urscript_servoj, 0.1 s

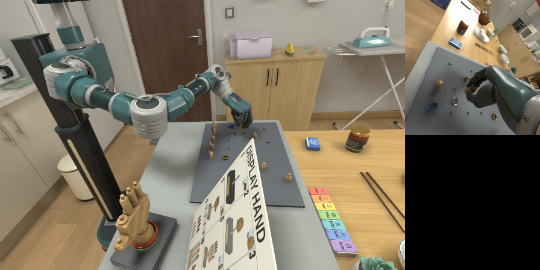R joints 76 33 -79 89 40 -89 84, 653 -122 72, 1 -1 -100, 87 -49 2, 9, tips 15 35 124, 24 59 125, 6 58 125, -10 41 57, -22 41 52. Torso joints 645. Base. Camera 498 -838 513, -1 83 -55, 100 -5 -9
servoj([1.3237, 0.5678, -1.3839, 1.5538, 0.7000, -1.5507, 1.4664])
rq_move(232)
set_thumb([0.015, 0.035, 0.124])
set_index([0.024, 0.059, 0.125])
set_middle([0.006, 0.058, 0.125])
set_ring([-0.010, 0.041, 0.057])
set_little([-0.022, 0.041, 0.052])
set_torso([0.645])
set_base([0.000, 0.000, 0.0000])

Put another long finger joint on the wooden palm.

servoj([1.3391, 0.7138, -1.3678, 1.7090, 0.7486, -1.5738, 1.4561])
rq_move(255)
set_thumb([0.016, 0.043, 0.122])
set_index([0.023, 0.053, 0.123])
set_middle([0.006, 0.054, 0.123])
set_ring([-0.010, 0.042, 0.056])
set_little([-0.021, 0.041, 0.051])
set_torso([0.647])
